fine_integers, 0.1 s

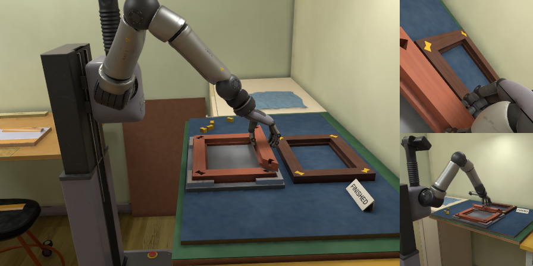R 503 -240 76, 0 0 -100, 100 4 0, 30, tips 14 20 106, 18 62 106, 3 61 106, -10 69 103. Base. Camera 338 -1190 493, -1 93 -37, 100 0 -4
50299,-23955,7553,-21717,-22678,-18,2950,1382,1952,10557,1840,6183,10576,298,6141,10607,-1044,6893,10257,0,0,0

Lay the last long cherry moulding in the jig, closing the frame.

50411,-23842,6879,-21833,-22658,86,1496,1360,3632,10148,1807,5226,10388,329,5175,10323,-1046,6873,10255,-1,13,1
